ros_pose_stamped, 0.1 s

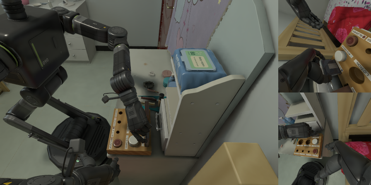R 446 -351 164, -41 67 -62, 87 7 -49, 96, tips 15 -12 123, 21 106 124, 4 106 125, -13 107 122, -28 104 102. L 571 -203 104, 52 8 -85, -18 98 -1, 40, tips 15 -9 124, 16 -82 125, 7 -45 63, -10 -43 56, -22 -42 51. Base. Camera 608 -510 639, -14 69 -71, 98 20 0
right_pose: {position: {x: 0.4461, y: -0.3510, z: 0.1639}, orientation: {x: -0.676, y: -0.593, z: -0.076, w: 0.430}}
right_gripper: {position: 0.0960}
right_thumb: {thumb_x: 0.0150, thumb_y: -0.0120, thumb_z: 0.1231}
right_index: {index_x: 0.0211, index_y: 0.1056, index_z: 0.1242}
right_middle: {middle_x: 0.0040, middle_y: 0.1063, middle_z: 0.1253}
right_ring: {ring_x: -0.0125, ring_y: 0.1067, ring_z: 0.1216}
right_little: {little_x: -0.0281, little_y: 0.1044, little_z: 0.1022}
left_pose: {position: {x: 0.5706, y: -0.2029, z: 0.1037}, orientation: {x: -0.087, y: 0.959, z: 0.019, w: 0.271}}
left_gripper: {position: 0.0398}
left_thumb: {thumb_x: 0.0149, thumb_y: -0.0087, thumb_z: 0.1245}
left_index: {index_x: 0.0155, index_y: -0.0822, index_z: 0.1252}
left_middle: {middle_x: 0.0065, middle_y: -0.0448, middle_z: 0.0631}
left_ring: {ring_x: -0.0104, ring_y: -0.0431, ring_z: 0.0563}
left_little: {little_x: -0.0217, little_y: -0.0418, little_z: 0.0515}
base: {forward: 0.0000, left: 0.0000, turn_left: 0.000}

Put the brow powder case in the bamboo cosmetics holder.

right_pose: {position: {x: 0.4461, y: -0.3511, z: 0.1639}, orientation: {x: -0.676, y: -0.593, z: -0.076, w: 0.430}}
left_pose: {position: {x: 0.5705, y: -0.2031, z: 0.1014}, orientation: {x: -0.087, y: 0.958, z: 0.018, w: 0.271}}
left_gripper: {position: 0.0244}
left_thumb: {thumb_x: 0.0153, thumb_y: -0.0247, thumb_z: 0.1234}
left_index: {index_x: 0.0166, index_y: -0.0681, index_z: 0.1243}
left_middle: {middle_x: 0.0066, middle_y: -0.0446, middle_z: 0.0638}
left_ring: {ring_x: -0.0102, ring_y: -0.0429, ring_z: 0.0564}
left_little: {little_x: -0.0209, little_y: -0.0415, little_z: 0.0517}
base: {forward: -0.0001, left: -0.0002, turn_left: 0.000}
